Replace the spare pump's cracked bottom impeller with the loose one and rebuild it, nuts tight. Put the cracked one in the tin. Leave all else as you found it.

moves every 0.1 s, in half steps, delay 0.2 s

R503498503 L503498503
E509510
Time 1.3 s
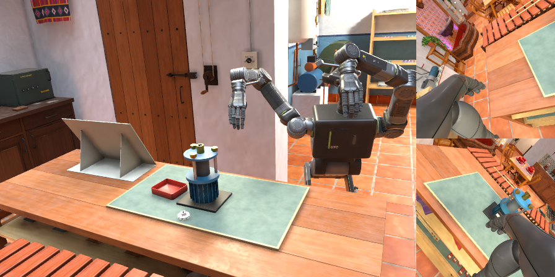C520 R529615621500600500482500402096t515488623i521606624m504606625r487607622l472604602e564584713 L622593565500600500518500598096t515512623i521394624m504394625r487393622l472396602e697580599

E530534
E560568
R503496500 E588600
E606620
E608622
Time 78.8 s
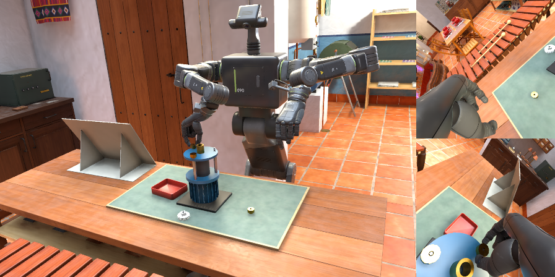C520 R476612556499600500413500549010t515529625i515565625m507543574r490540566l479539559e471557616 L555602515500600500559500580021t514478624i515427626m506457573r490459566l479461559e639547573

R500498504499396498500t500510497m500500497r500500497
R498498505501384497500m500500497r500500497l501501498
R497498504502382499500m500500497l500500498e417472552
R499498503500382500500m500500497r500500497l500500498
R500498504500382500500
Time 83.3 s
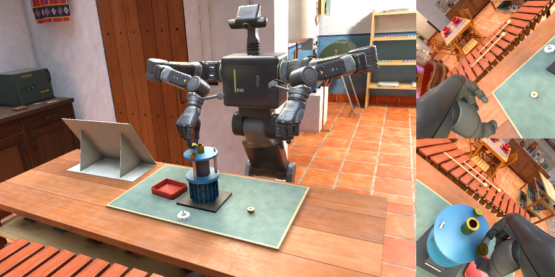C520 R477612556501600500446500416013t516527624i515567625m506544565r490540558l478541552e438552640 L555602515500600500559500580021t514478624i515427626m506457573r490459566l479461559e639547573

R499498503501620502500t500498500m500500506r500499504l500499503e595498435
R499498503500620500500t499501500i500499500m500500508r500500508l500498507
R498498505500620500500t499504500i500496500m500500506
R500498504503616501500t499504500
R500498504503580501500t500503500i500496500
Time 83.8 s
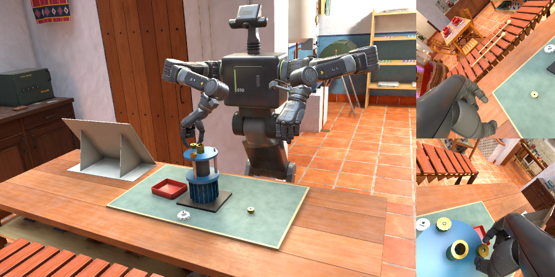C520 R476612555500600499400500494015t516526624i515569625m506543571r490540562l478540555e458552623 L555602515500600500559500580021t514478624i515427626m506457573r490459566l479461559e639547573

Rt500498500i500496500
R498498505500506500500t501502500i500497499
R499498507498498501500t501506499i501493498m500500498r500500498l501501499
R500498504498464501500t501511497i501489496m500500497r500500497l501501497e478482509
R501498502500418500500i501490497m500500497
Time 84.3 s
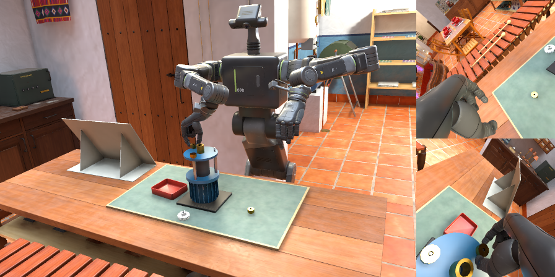C520 R476612556500600500413500549011t515528624i516565625m506543574r490540566l478539559e471558616 L555602515500600500559500580021t514478624i515427626m506457573r490459566l479461559e639547573

R500498504500390500500t500510497i501490497m500500497r500500497l501500497
R498498505500384500500m500500497r500500497l500500498e415468549
R497498504500382500500i502489497m500500497l500500498
R497498504500382500500m500500497r500500497l500500498e417480561
R497498504499382498500
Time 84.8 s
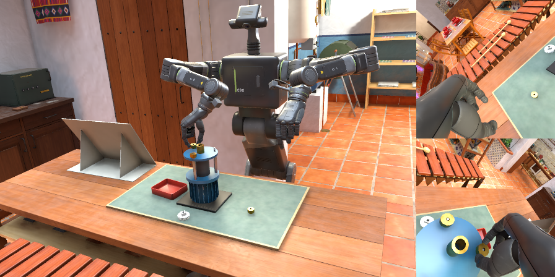C520 R477612556500600500404500473009t516530624i515564625m506543569r490540561l479540555e456551624 L555602515500600500559500580021t514478624i515427626m506457573r490459566l479461559e639547573

R497498504499384498500t498510498m500500497r500501497l500501498
R499498503499390498500e434516561
R497498504500398500500i501490497m500500497l500501498e453506550
R496498502500420500500t499505499i501494499m500500499l500500499
R496498502499456498500t501500500i500499500m500500501r500499501l500499501
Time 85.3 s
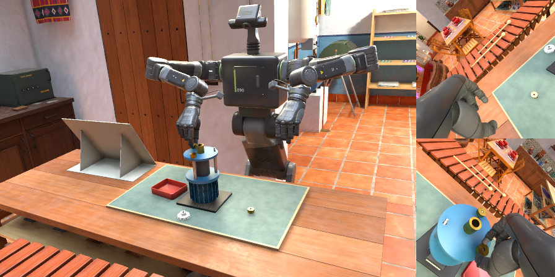C520 R477612556500600500472500404009t516530624i516564625m507543565r491541558l479541552e437550641 L555602515500600500559500580021t514478624i515427626m506457573r490459566l479461559e639547573

R496498502499504498500t500499500i500501500m500500502
R496498502499558498500t500498500i500501500e516506479
R498498501500594500500t499498500i500502500
R500498500500612500500t500498500
R500498500500618500500e575492430
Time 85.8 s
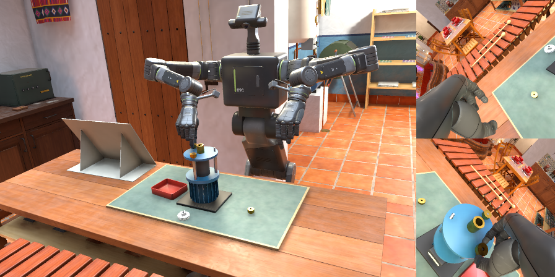C520 R476612556500600501483500401012t516528624i515566625m507543566r491540559l478540553e434551644 L555602515500600500559500580021t514478624i515427626m506457573r490459566l479461559e639547573

R501498502498620501500i500501500m500500502r500500502l500500502
R499498503501620502500t499499500i500501500m500501504r500500503l501500504e592498432
R499498503501618502500t499499500i500501500r500499503l501499503
R497498504501618502500t499504500i500496500m500500506r499500506l500500505e595516444
R500498504500620500500
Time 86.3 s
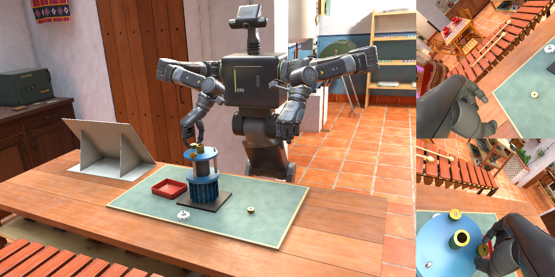C520 R477612556501600500408501461014t516526624i515568625m507544568r491540560l478540555e451551628 L555602515500600500559500580021t514478624i515427626m506457573r490459566l479461559e639547573

R500496504500604500500t500505500i500495500
R501500506502562499500t500501500i500499500
Rt500504499i500495499r500501499l501500499
Rt500508498i501490497m500500497r500500497l501500497
Rt501510497i502488496
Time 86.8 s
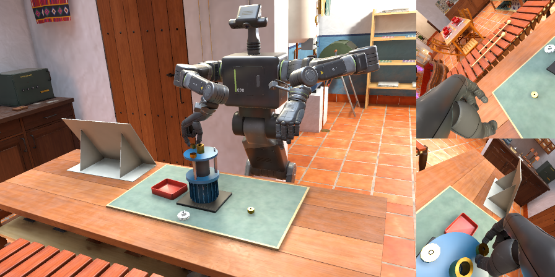C520 R477612556500600500413500549010t515529625i515566626m507543574r490540566l478540560e470557617 L555602515500600500559500580021t514478624i515427626m506457573r490459566l479461559e639547573

Rm500500497r500500497
Rt500511497i501489497m500500497r500500497l501500498
R499496503500486500500i501489497m500500497l501500498
R499496503500446500500m500500497r500500497l501500498e463478516
R499496503498406501500m500500497r500501497l500500498
R497496504498386501500
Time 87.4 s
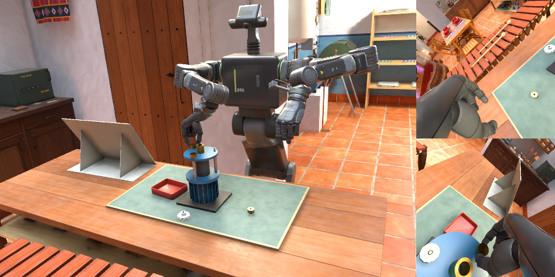C520 R477612556500600500411500546008t516531624i515564625m507544569r490540562l479540556e470557617 L555602515500600500559500580021t514478624i515427626m506457573r490459566l479461559e639547573

R497496504500384500500m500500497r500501497l500500498e418470550
R499496503500382500500
R499498503500382500500
R499498503499384498500m500501498r500501499l500501499e419500567
R499498503499386498500
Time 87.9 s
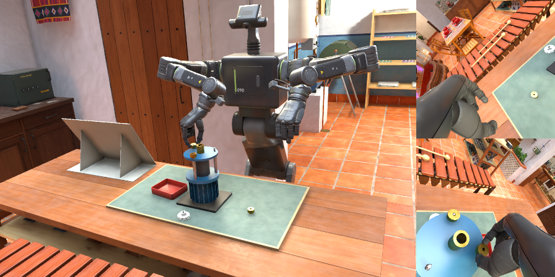C520 R477612556500600500411500455008t515530624i515564625m507544565r490541558l479540553e451549629 L555602515500600500559500580021t514478624i515427626m506457573r490459566l479461559e639547573

R497496504499392498500
R497498504499400498500t500509498i501490498r500501499l500501499e455510549
R498496501499434498500t500504499i501496499
R498496501t500499500i500500499r500499500l500499500
R498498501499528498500t500499500i500501500r500499501l500499501e507512488
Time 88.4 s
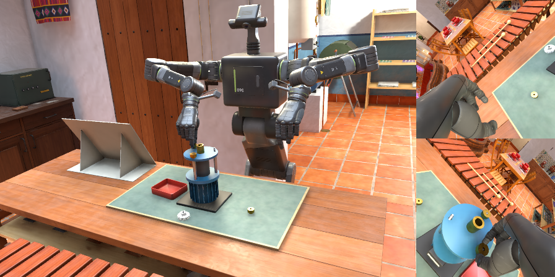C520 R477612556499600501487501401008t515531624i515564625m507545563r490542557l478541552e434551644 L555602515500600500559500580021t514478624i515427626m506457573r490459566l479461559e639547573

R498498501499574498500t500498500i500501500
R501498502500602500500t499498500i500502500
R498498501500614500500t500497500i500503500
R498498501500620500500e580494427
R499498503501620502500m500500502r500500501l501500501
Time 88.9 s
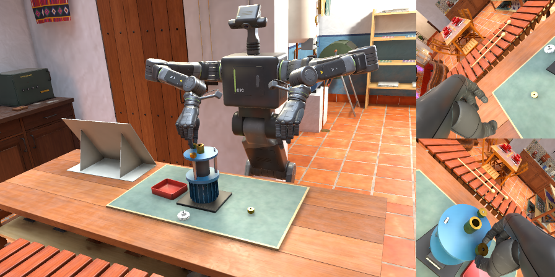C520 R477612556501600500459501409012t515528624i515566625m507545563r490541557l478540552e437551640 L555602515500600500559500580021t514478624i515427626m506457573r490459566l479461559e639547573

R499498503501620502500t500499500m500499506r500500502l501498502e596496432
R499500503501618502500t500501500i500499500m499499510r500499506l501499506
R499496503501618502500t499505500i500495500m499499509r500499508l500499507
R500498504501620502500t500505500l500500505
R500498504501590502500t500505500i500495500
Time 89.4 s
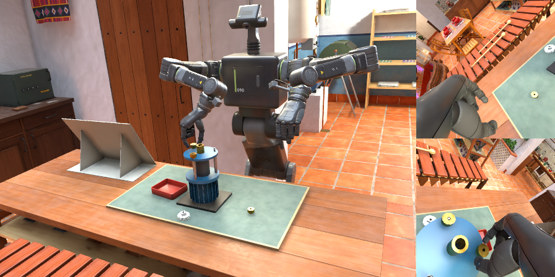C520 R476612555500600499401500489015t515526624i515568625m507543569r490541560l479539555e457551624 L555602515500600500559500580021t514478624i515427626m506457573r490459566l479461559e639547573

R501500506500544500500t500501500i500498500
Rt501505498i501494498m500500499r500500499l501500499
R498498505t501508498i502489497m500500497r500500497l501500497
R498498505500470500500t501511497i502488496e483486506
R499498503500426500500i501489497m500500497r500500497l501500497
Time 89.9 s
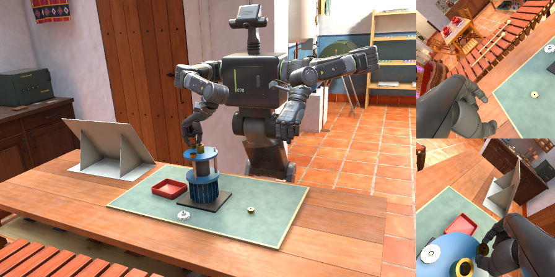C520 R476612556500600500413500549010t515529624i515565626m506543574r490540566l479539560e471558617 L555602515500600500559500580021t514478624i515427626m506457573r490459566l479461559e639547573

R499496503500394500500t500511497m500500497r500500497l501500497e425462537
R497496504500384500500m500500497
R497498504500382500500m500500497r500500497l500500498
R497498504500384500500m500500497r500500497l500500498e417482559
R499498503499384498500
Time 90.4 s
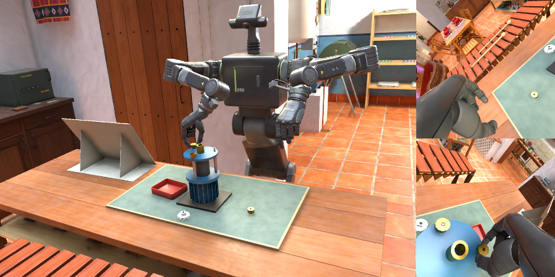C520 R477612556500600500401500487009t516530624i515564625m506543569r491540561l480539555e457551624 L555602515500600500559500580021t514478624i515427626m506457573r490459566l479461559e639547573

R499498503499382498500m500500497r499501498l500501498
R497498504499388498500e430512566
R497498504499396498500
R498496501497412499500t499507498i501493498e463504543
R498498501497448499500t499501500i500498500m500500501
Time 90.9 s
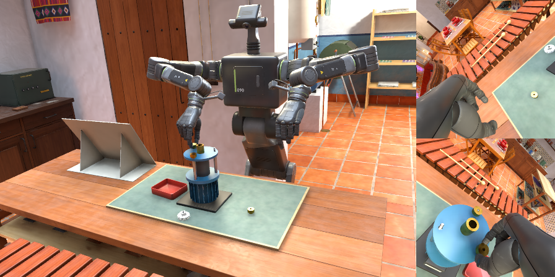C520 R477612556500600501460501408008t516530624i515564625m506543565r490540558l479540552e438550640 L555602515500600500559500580021t514478624i515427626m506457573r490459566l479461559e639547573

R498498501499494498500t500499500i500501500
R498498501502548499500t500499500e513514480
R498498501500588500500t500498500i500502500
R498498501500608500500t500498500i500502500
R500498500498616501500t500497500i500503500e570486434
